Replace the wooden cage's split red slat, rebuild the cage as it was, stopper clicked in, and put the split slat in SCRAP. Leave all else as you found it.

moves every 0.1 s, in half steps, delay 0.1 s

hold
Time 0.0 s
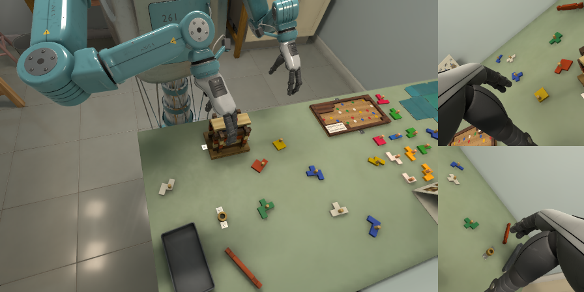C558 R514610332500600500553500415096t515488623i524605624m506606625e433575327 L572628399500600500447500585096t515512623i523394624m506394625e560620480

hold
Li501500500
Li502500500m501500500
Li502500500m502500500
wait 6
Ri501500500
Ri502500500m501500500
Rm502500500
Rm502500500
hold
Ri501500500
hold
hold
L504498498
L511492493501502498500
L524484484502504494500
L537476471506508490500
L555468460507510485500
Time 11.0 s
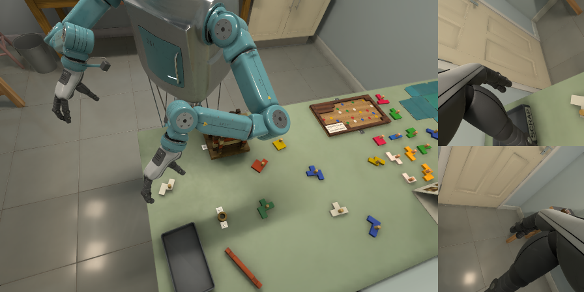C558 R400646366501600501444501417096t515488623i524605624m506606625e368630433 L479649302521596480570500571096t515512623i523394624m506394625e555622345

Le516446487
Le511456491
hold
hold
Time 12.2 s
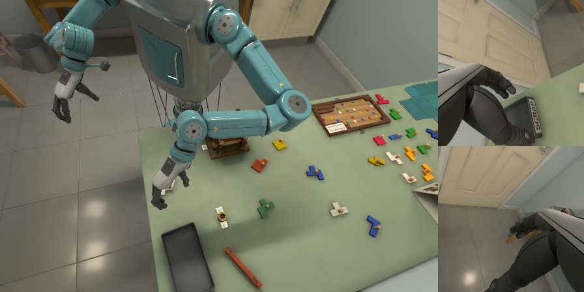C558 R400646366501600501444501417096t515488623i524605624m506606625e368630433 L487651296521596480571500571064t515494624i524417625m506413625e563608344

L561518444t500489500i500512500m500512500
L561520444t500490500i500510500m500512500
L561520444t500491500i500505500m500511500
L561520447t500492500i500503500m500505500
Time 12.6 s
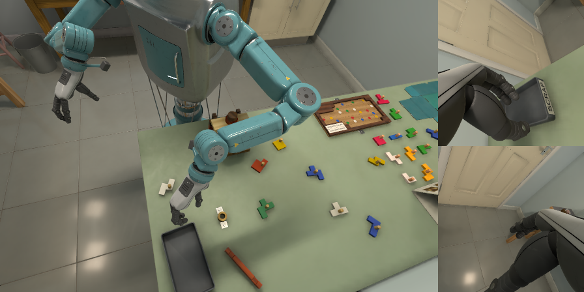C558 R400646366501600501444501417096t515488623i524605624m506606625e368630433 L499655284521596480571500571036t515480624i524431625m506428625e568604348

L562520445t500497500m500503500
L559522445
L561520444500500503500t500495499i500503499m500504499
L559520445t500498500i500501500m500501500
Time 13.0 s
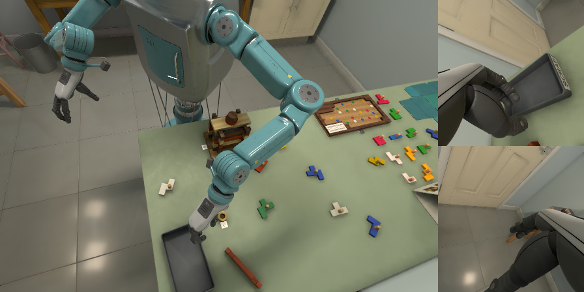C558 R400646366501600501444501417096t515488623i524605624m506606625e368630433 L512659273520596480571500571028t515475625i524433625m506432625e570602349

L562522445500500500500i500499500
L559524445
L558524447i500499500
L557524448e477514483
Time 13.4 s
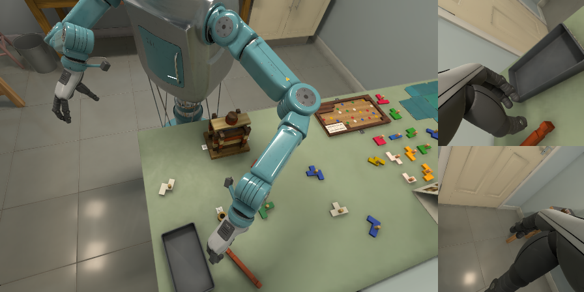C558 R400646366501600501444501417096t515488623i524605624m506606625e368630433 L525664261519596481571500571025t515474624i524433625m506433625e569604348

L554524452
L543520458
L534520469500502500500
L522516480
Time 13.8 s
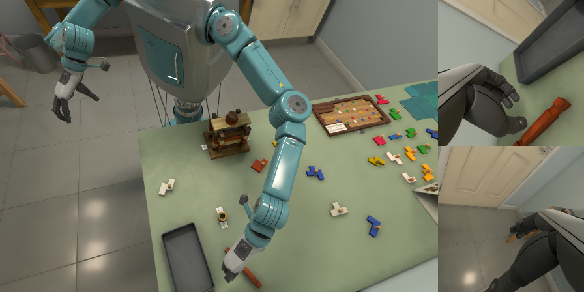C558 R400646366501600501444501417096t515488623i524605624m506606625e368630433 L535669252519596481571500571026t515474625i524433625m506433625e563608345

L512512489
L504508495
hold
hold
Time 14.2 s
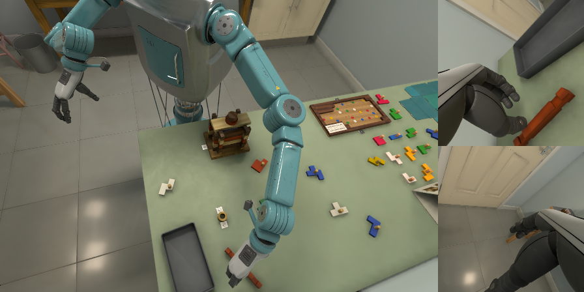C558 R400646366501600501444501417096t515488623i524605624m506606625e368630433 L537671250519596481571500570026t515474625i524433625m506433625e560610343

hold
R499496502 L503508503
R498490506e489484501 L507518504500498500500
R495478509e477470502 L512532505
R491468514e470458501 L514540509498496499500
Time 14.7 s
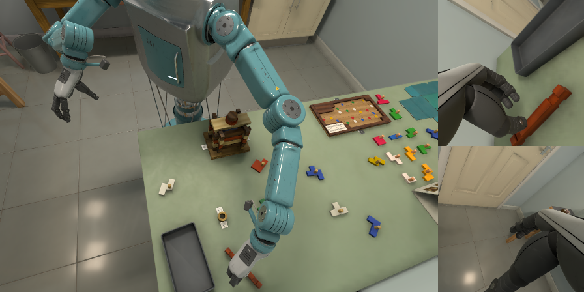C558 R400644366501600501444501417096t515488623i524605624m506606625e367629433 L538673250519596481571500571026t515474625i524433625m506433625e560611343

R488458521e466448503 L510544506
R486448525500500500500e461436506 L506536502t500497500i500502500m500503500
R484438528e460428510 L502526501t500494500i500505500m500505500
R483434533500500500500e461422515 L500516500
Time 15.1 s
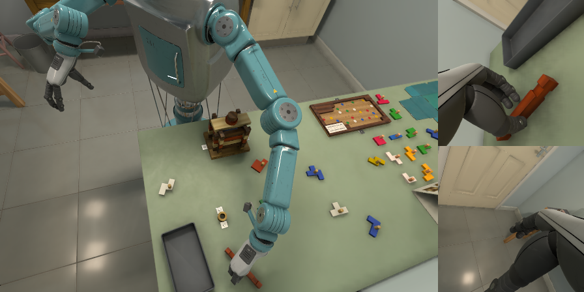C558 R397635371501600500444501417096t515488623i524605624m506606625e360619433 L540681251520596480570500572023t515472625i524434625m506435625e559614344

R482432534e463420519 L500508500t500495500i500505500m500505500
R482434534e467420524 Lt500495500i500505500m500505500
R481440531500500500500e474422528 Lt500495500i500505500m500505500
R484446528e474428533 Lt500500499i500505500m501500500
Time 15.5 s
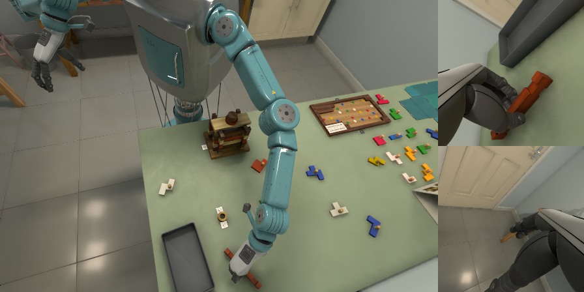C558 R393621378500600500444500417096t515488623i524605624m506606625e353602437 L540683251520596480570500572012t515467625i524440625m506440626e558615344

R486458525e481438531 Lt500496499i499501500m500502499
R489468519500500500500e487452528 Lt501489497i499503499m500505498
R491482514e492468522 Lt501483495i499505498m499508497
R495494509e494482516 Lt501483494i499507497m500508496
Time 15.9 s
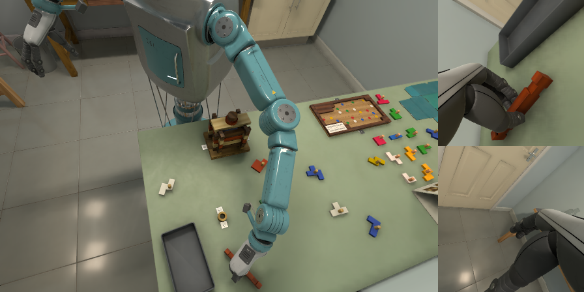C558 R391613382500600500444500417096t515488623i524605624m506606625e349589444 L540683251520596480570500572010t515466625i524441626m506441626e558615344

Re498490509 Li499509497m500509496
L500498500
L499490502m499509496
L493480505i498508497
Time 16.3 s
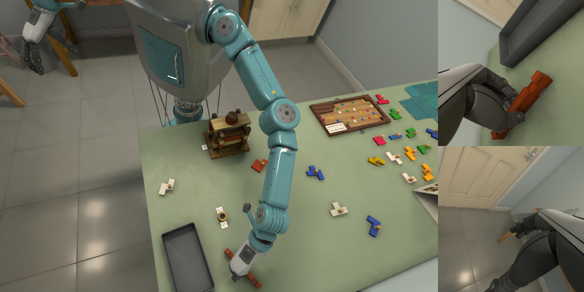C558 R390613383500600500444500417096t515488623i524605624m506606625e348587446 L540683251520596480570500572008t515465624i524441625m507441626e558615344

L483462517
L469448531500498500500
L456434546
L447428557502496501500
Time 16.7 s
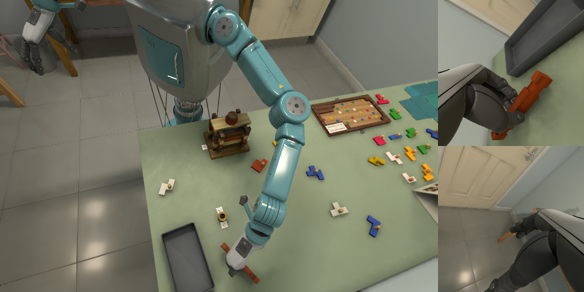C558 R390613383500600500444500417096t515488623i524605624m506606625e348587446 L535674256521596480569500572008t515465624i524441625m507441625e564610346

L443426562502496501500
L440424562502496501500
L437424562
L437426562502496501500
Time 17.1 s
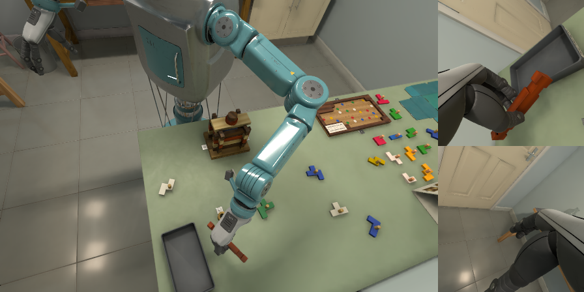C558 R390613383500600500444500417096t515488623i524605624m506606625e348587446 L524659268521596481567500574008t515465624i524441625m507441625e572600351

L436428564
L437428565500496500500
L437430565500496500500
L437430565502496501500
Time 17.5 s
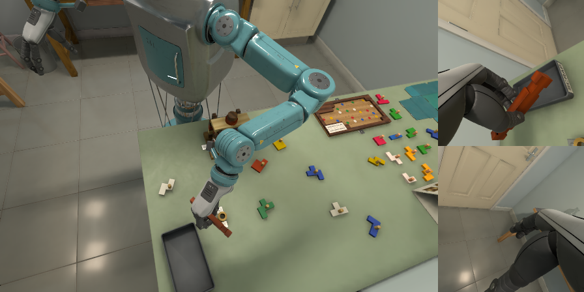C558 R390613383500600500444500417096t515488623i524605624m506606625e348587446 L511643282521596481565500576008t515465624i524441625m507441625e575595352

L434432565502496501500
L434434565
L433434567500496500500t502484495
L433434567500496500500e445516456
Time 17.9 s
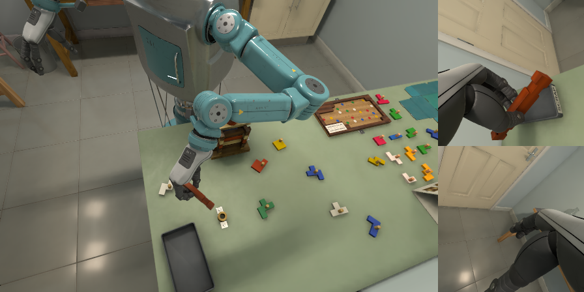C558 R390613383500600500444500417096t515488623i524605624m506606625e348587446 L497629295521596482563501577008t515465624i524441625m507441625e570597348

L435438568501496498500
L433440569501496498500
L431442570503496500500e403498447
L429442571502496501500e408466454
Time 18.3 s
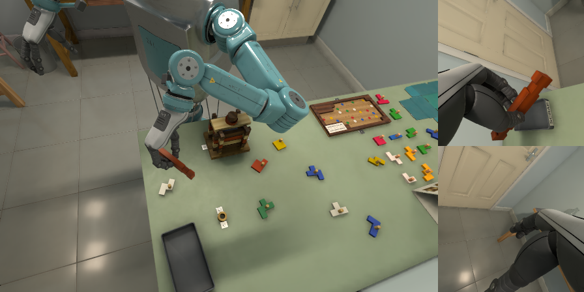C558 R390613383500600500444500417096t515488623i524605624m506606625e348587446 L483616310522596482561501579008t516465624i524442625m507442625e556600338

L429446571500496500500e407444461
L429450574500496500500e410424471
L425460576501496498500e415410480
L425468576501496498500e414402493
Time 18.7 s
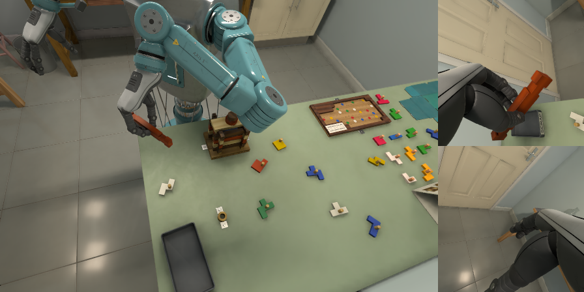C558 R390613383500600500444500417096t515488623i524605624m506606625e348587446 L468606325522596483559501581008t516465624i524442625m507442625e537590330

L432486571500496500500e418424501
L440506562500496503500e424450506
L454532545e447470507
L470548529502498501500e473480504
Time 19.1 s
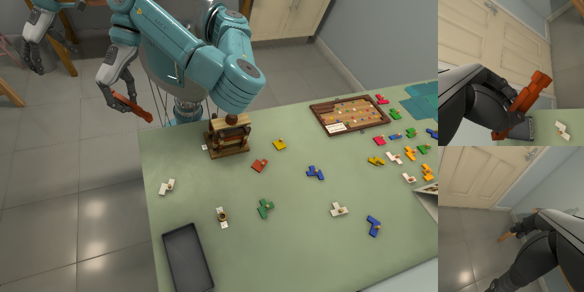C558 R390613383500600500444500417096t515488623i524605624m506606625e348587446 L455604339523596483556501583008t516465624i524442625m507442625e520574330

R500500500 L487546515e489488504
L495534506e499494502
L497516500
L500506500
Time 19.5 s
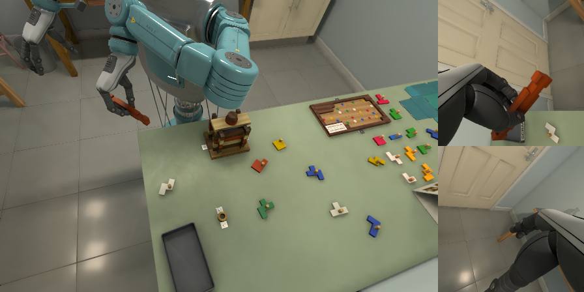C558 R390613383500600500444500417096t515488623i524605624m506606625e348587446 L452613342523596484555500583008t516465624i524442625m507442625e516571330

hold
hold
hold
B499500502
B497500509
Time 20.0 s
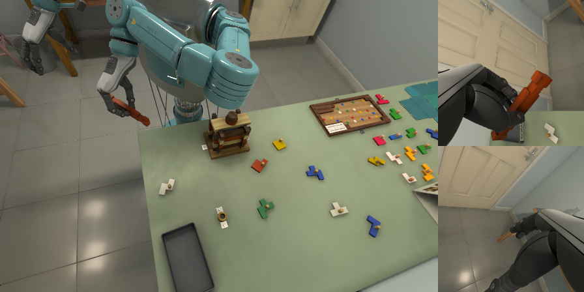C558 R390613383500600500444500417096t515488623i524605624m506606625e348587446 L452613342523596484556501583008t516465624i524442625m507442625e516572330

B494501520
B491501531
B489501541
B486501549
